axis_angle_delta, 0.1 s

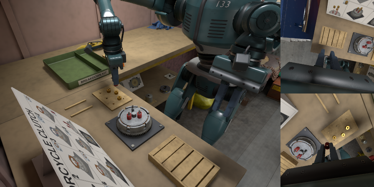R 448 -150 136, 0 -2 -100, -41 -91 1, 15. L 405 258 218, 26 0 -97, 1 -100 0, 18. Base. Camera 784 379 515, -54 -61 -58, -74 67 -1

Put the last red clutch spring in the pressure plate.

right position: 0.8 5.9 0.0; rotation: 0.88 -0.47 0.06 0.4; gripper: 0.9
left position: 0.0 0.0 0.0
base: 0.0 0.0 0.0
